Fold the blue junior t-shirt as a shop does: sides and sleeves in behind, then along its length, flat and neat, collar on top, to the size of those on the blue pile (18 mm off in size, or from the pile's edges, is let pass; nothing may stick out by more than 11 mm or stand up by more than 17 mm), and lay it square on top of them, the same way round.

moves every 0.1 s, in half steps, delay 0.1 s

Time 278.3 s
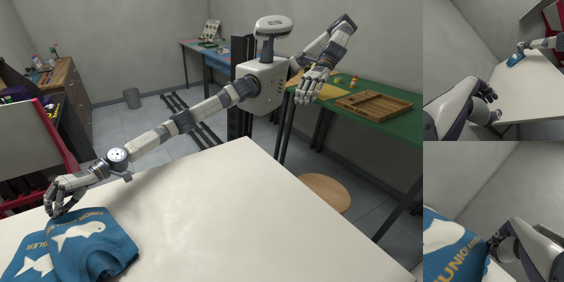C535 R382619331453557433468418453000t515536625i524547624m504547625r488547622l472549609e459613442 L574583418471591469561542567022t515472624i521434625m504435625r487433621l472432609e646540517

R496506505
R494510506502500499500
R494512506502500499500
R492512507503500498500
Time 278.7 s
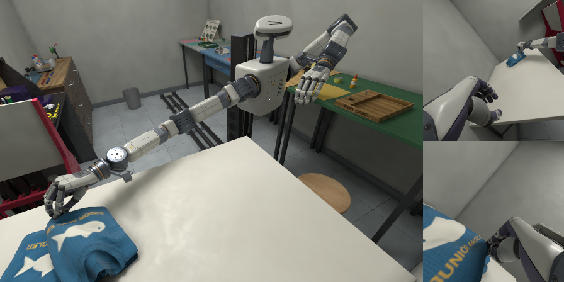C535 R381620332454558433467419452000t515536625i524547624m504547625r488547622l472549609e459613442 L574583418471591469561542567022t515472624i521434625m504435625r487433621l472432609e646540517

R491514509503500498500
R491514509503500498500
R490516510503502496500
R491516509503500498500
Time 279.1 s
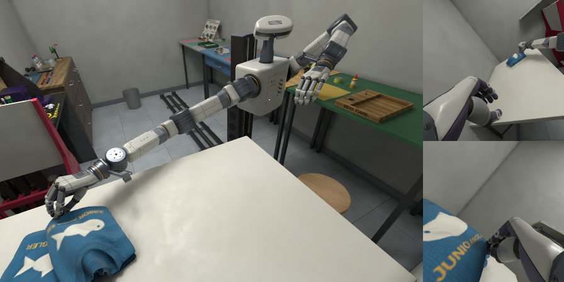C535 R380623333455560434466420450000t515536625i524547624m504547625r488547622l472549609e459613442 L574583418471591469561542567022t515472624i521434625m504435625r487433621l472432609e646540517

R490516510503500498500
R490516510503500498500
R491516509503500498500
R493516508503500498500
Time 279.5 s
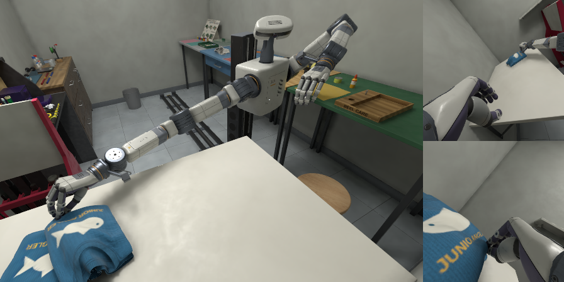C535 R378626335456562436465422449000t515536625i524547624m504547625r488547622l472549609e459613442 L574583418471591469561542567022t515472624i521434625m504435625r487433621l472432609e646540517

R490516508503500498500
R492514507503502498500
R493510504
R497508502502500499500
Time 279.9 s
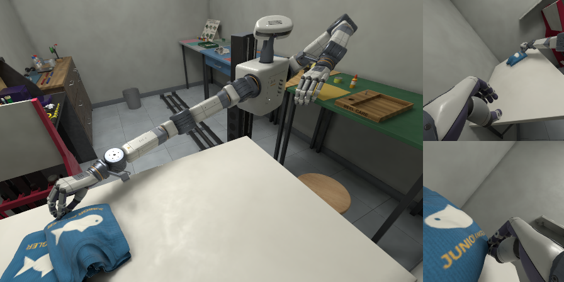C535 R377628337456564437464423447000t515536625i524547625m504547625r488547622l472549609e459613442 L574583418471591469561542567022t515472624i521434625m504435625r487433621l472432609e646540517

hold
R500504500
hold
hold
